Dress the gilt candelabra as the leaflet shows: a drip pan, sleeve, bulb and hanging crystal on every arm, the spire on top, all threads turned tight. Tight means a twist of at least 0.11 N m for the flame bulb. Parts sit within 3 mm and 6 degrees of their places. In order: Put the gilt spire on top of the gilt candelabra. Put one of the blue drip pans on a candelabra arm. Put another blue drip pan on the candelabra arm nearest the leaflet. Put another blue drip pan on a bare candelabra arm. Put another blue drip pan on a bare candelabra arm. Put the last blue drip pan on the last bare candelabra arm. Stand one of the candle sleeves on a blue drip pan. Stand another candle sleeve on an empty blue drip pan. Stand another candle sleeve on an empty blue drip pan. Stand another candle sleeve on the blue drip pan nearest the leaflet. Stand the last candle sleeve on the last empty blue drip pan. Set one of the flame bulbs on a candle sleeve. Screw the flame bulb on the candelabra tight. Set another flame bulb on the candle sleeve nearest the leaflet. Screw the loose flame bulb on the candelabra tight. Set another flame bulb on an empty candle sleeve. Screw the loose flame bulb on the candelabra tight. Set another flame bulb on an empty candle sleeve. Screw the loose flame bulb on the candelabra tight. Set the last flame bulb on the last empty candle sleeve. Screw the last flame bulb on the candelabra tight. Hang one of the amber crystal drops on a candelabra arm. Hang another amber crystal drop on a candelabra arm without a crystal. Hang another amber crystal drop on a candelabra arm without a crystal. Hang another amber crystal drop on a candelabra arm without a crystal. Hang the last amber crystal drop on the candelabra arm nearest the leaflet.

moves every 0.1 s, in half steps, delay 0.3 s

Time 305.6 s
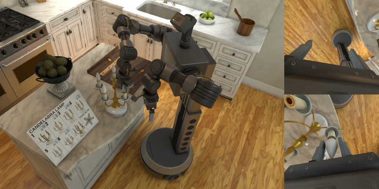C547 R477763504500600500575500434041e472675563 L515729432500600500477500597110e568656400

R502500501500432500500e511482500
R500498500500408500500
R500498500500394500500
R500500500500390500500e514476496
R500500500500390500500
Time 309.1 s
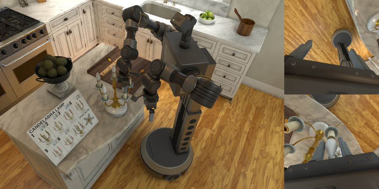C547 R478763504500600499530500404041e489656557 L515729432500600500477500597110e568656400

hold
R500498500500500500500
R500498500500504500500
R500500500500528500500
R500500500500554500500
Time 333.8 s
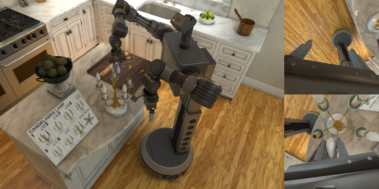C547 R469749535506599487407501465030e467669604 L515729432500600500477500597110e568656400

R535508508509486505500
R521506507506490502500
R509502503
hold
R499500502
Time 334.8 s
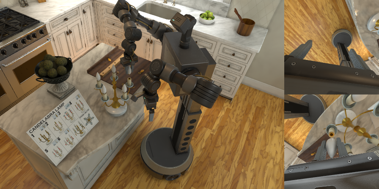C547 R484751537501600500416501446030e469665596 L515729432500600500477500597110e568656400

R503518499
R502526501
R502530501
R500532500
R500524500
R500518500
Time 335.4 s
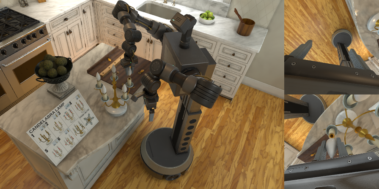C547 R484756537501600500416501446030e467669594 L515729432500600500477500597110e568656400

R502510501
R502506501
hold
R500500500
hold
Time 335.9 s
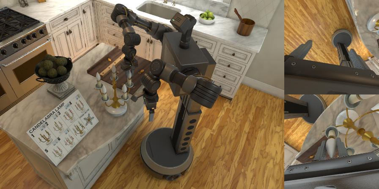C547 R484761537501600500416501446030e465672593 L515729432500600500477500597110e568656400

hold
R500504500
R500506500500504500500
R500504500499526502500e501498498
R501502498499554502500
R500504500500580500500
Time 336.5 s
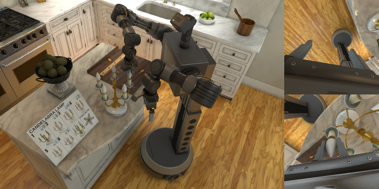C547 R484762537501600500415501447030e465673593 L515729432500600500477500597110e568656400

R500502500500598500500
R500504500500608500500e500502500
R500504500500610500500e510482497
R500504500500608500500e511480498
R500504500500610500500
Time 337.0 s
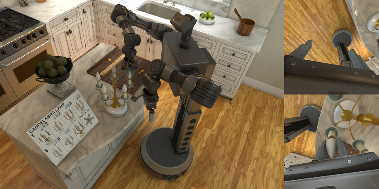C547 R484762537500600500401501517030e465673593 L515729432500600500477500597110e568656400

R502504501500608500500
R502504501500610500500
R502504501500610500500e499502497
R502504501500608500500
R502504501500608500500
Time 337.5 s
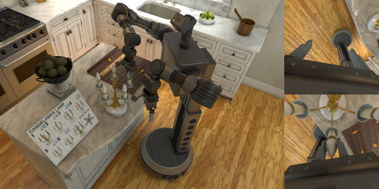C547 R484762537500600500460500592030e466671593 L514729432500600500477500597110e568656400

R502504501500610500500
R502504501500608500500e499502497
R502504501500610500500
R503504499500608500500
R503504499500610500500
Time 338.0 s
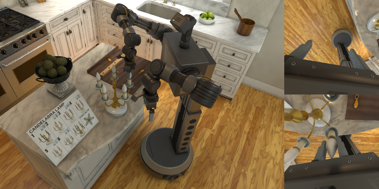C547 R484762537500600500555500584030e466672592 L515729432500600500477500597110e568656400

R503504499500610500500
R503504499500610500500e506488496
R503504499500608500500e512476496
R503504499500606500500
R503504499500592500500
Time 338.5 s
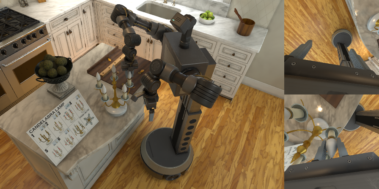C547 R484762538500600500600500500030e466672592 L514729432500600500477500597110e568656400

R503502499500570500500
R503502499500540500500
hold
hold
hold
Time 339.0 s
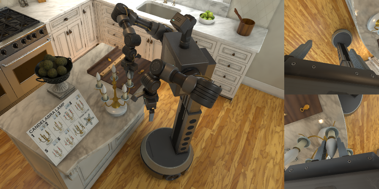C547 R484762538500600501577500436030e466671592 L515729432500600500477500597110e568656400

R503502499500500500511
hold
R501502498
hold
R499500502500486500500e504492499
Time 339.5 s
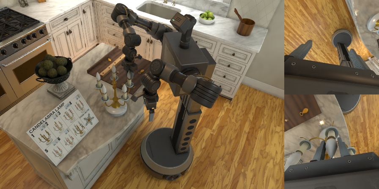C547 R484762537500600501575500434041e466671592 L515729432500600500477500597110e568656400

R499500502500460500500
R500500500500430500500
R500500500500406500500
R500500500500392500500
R500500500500386500500e504492499
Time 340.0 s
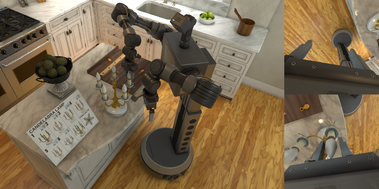C547 R484762537500600501594500466041e467670591 L515729432500600500477500597110e568656400

R498500499500386500500
R500500500500386500500
R500500500500388500500e504492499
R500500500500386500500
R500498500500384500500
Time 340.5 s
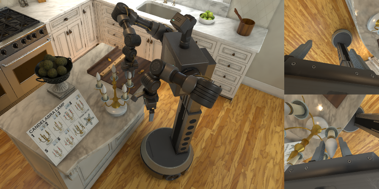C547 R484762537500600500584500555041e467669591 L515729432500600500477500597110e568656400

R500500500500386500500
R500500500500386500500
R500500500500386500500e504492501
R500500500500386500500
R502500501500386500500
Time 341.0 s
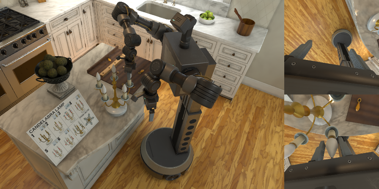C547 R484762537500600500484500599041e467668592 L515729432500600500477500597110e568656400

R502500501500386500500
R499500502500388500500e504492501
R499500502500386500500
R500498500500386500500
R500500500500386500500
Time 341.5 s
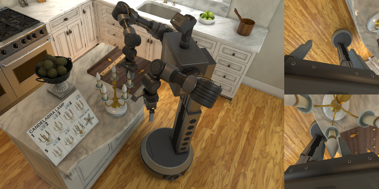C547 R484762537500600500407500536041e468667592 L515729432500600500477500597110e568656400

R500500500500388500500e504492499
R500500500500388500500
R500498500500386500500
R500500500501386498500e503494497
R500500500501386498500
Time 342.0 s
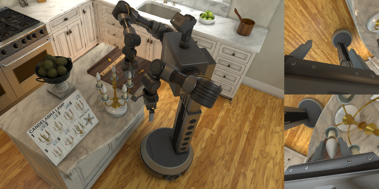C547 R484762537500600500422500438041e469666591 L515729432500600500477500597110e568656400

R502500501500386500500
R501500503500386500500
R499500502500398500500e508492496
R499500502500414500500
R500498500500442500500
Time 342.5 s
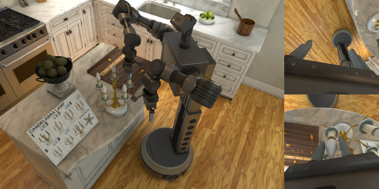C547 R484762537500600500504500400041e470665591 L515729432500600500477500597110e568656400

R500500500500472500500
R500500500
hold
hold
R500500500500500500484
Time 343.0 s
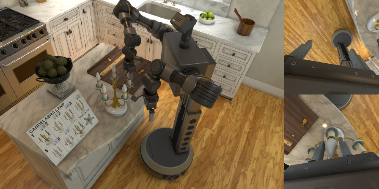C547 R484762537500600500547500412041e471663590 L515729432500600500477500597110e568656400

hold
hold
hold
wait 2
R501500498500516500500
R503500499500542500500
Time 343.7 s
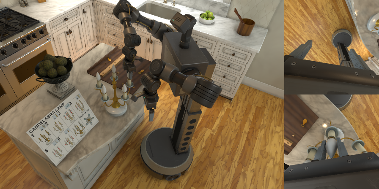C547 R484762537500600501547500412030e471663590 L515729432500600500477500597110e568656400

R503500499500570500500
R503500499500594500500
R503500499500610500500e497504503
R503500499500614500500
R503500499500616500500
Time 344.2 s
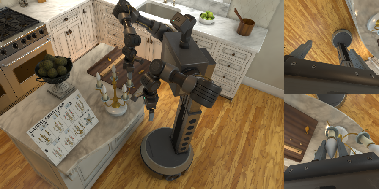C547 R484762537500600501492501400030e470665591 L514729432500600500477500597110e568656400

R501500498500616500500e497504503
R501500498500614500500
R503500499499616502500
R503500499499614502500e497504501
R503500499500614500500
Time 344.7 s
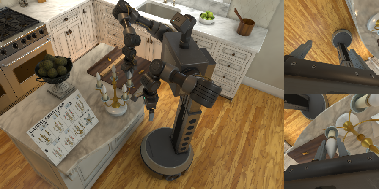C547 R484763537501600500414501448030e469666591 L515729432500600500477500597110e568656400

R503500499500612500500
R503500499499616502500e497502501
R501500498500616500500
R503500499500612500500
R503500499499614502500e498500499
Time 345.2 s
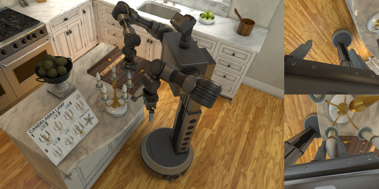C547 R484763537500600500412500548030e468667592 L514729432500600500477500597110e568656400

R503500499500614500500
R503500499500614500500
R503500499500614500500e498502499
R503500499500614500500
R503500499500614500500
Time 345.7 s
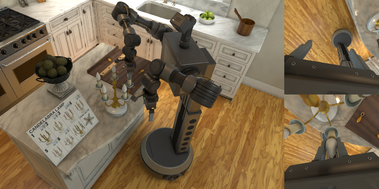C547 R484763537500600500507500600030e467669592 L514729432500600500477500597110e568656400

R503500499500614500500
R503500499500614500500e501502498
R503500499500614500500
R503500499500616500500
R503500499500614500500e496504499
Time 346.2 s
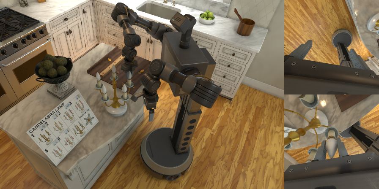C547 R484763537500600500585500553030e467669591 L514729432500600500477500597110e568656400

R503500499500614500500
R503500499500604500500
R501500498500586500500
R501500498500560500500e502496501
R501500498500528500500
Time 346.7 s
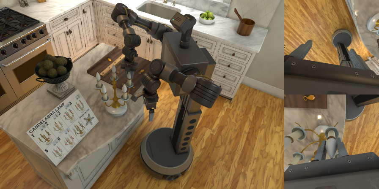C547 R484763537500600501590500456030e466671591 L514729432500600500477500597110e568656400

hold
hold
R501500498500500500511
hold
hold
hold
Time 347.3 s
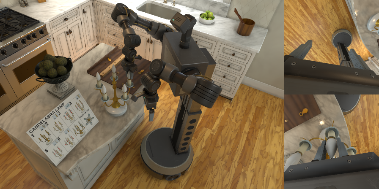C547 R484763537500600501574500433030e466670591 L515729432500600500477500597110e568656400

hold
hold
R501500503500494500500
R501500503500472500500
R499500502500444500500
R499500502500416500500
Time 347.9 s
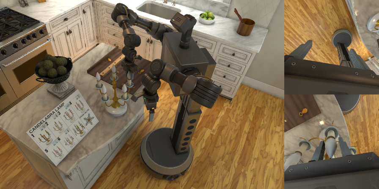C547 R484763537500600501576500434041e466670591 L515729432500600500477500597110e568656400

R500500500500398500500
R500500500500388500500
R500500500500386500500e505490498
R500500500500384500500
R500498500499386502500
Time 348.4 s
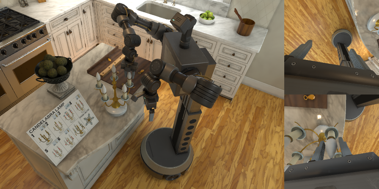C547 R484763537500600500600500495041e466671591 L515729432500600500477500597110e568656400

R500498500500386500500
R500500500500386500500e504494501
R500500500500386500500
R500500500500386500500
R500500500500388500500
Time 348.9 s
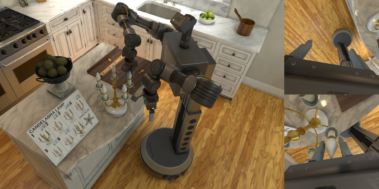C547 R484763537500600500554500584041e467669591 L515729432500600500477500597110e568656400

R500500500500386500500e504492501
R502500501500386500500
R502500501500386500500
R500500500500386500500
R500498500500386500500e504492501
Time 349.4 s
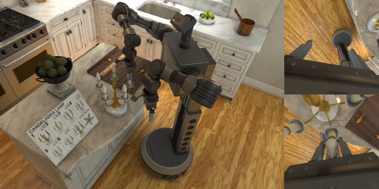C547 R484763537500600500455500589041e468668591 L515729432500600500477500597110e568656400

R500500500500386500500
R500500500500386500500
R500500500500386500500e504494499
R499500502500386500500
R499500502500386500500
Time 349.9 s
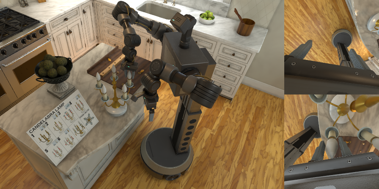C547 R484763537500600500400500506041e468667591 L515729432500600500477500597110e568656400

R502498501500386500500e503494497
R500500500500386500500
R500500500500386500500
R500500500500386500500e505492498
R500500500500390500500
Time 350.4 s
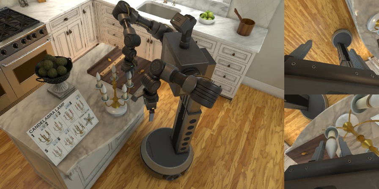C547 R484763537500600500445500417041e469665591 L515729432500600500477500597110e568656400

R499500502502404501500
R500500500502426501500
R500498500500458500500
R500498500500484500500
hold
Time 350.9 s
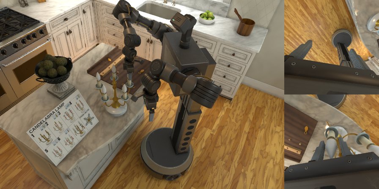C547 R484763537500600501540501409041e470664590 L515729432500600500477500597110e568656400

hold
R502500501500500500484
hold
R500500500
hold
hold
